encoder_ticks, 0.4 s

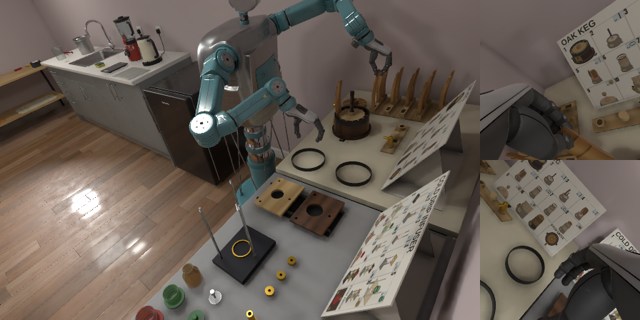R joints 32 65 -34 138 39 -83 57, 412 -271 962, 0 0 -100, 100 0 0, 59, tips 15 10 124, 24 84 125, 6 84 125. L joints 112 26 -109 94 68 -74 89, 578 129 1041, -4 -1 -100, -96 -28 4, 2, tips 15 -39 123, 23 -56 125, 6 -57 125. Torso joints 326. Base. Camera 745 -1104 1575, -51 62 -60, 85 49 -21
2409,2783,1660,3622,2488,1106,2700,59,15,10,124,24,84,125,6,84,125,3328,2346,803,3115,2823,1210,3061,2,15,-39,123,23,-56,125,6,-57,125,326,0,0,2048

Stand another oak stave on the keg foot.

2409,2782,1660,3622,2487,1105,2700,60,15,9,124,24,85,125,6,84,125,3341,2199,831,3188,2889,1010,3406,0,25,-88,87,18,-28,109,5,-31,108,326,0,0,2048
